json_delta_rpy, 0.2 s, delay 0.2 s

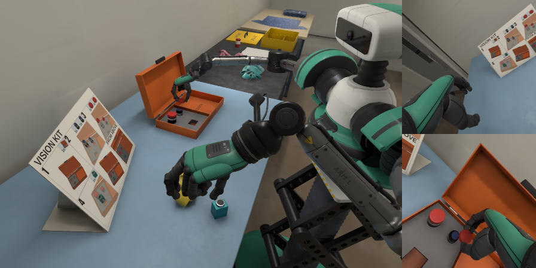R 535 -506 955, 0 0 -100, 96 -27 0, 27, tips 15 24 124, 24 66 126, 6 65 125, -10 43 56, -22 42 51. L 500 298 1178, 14 0 -99, -99 0 -14, 56, tips 15 -11 124, 24 -82 125, 6 -83 125, -10 -40 66, -21 -39 60. Base. Camera 530 645 1555, -7 -82 -57, -100 5 6

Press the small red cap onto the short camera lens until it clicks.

{"right": {"position": {"x": 5.6, "y": 5.3, "z": -19.7}, "rotation": {"roll": 2.8, "pitch": 0.2, "yaw": 0.0}, "grip": 0.12}}
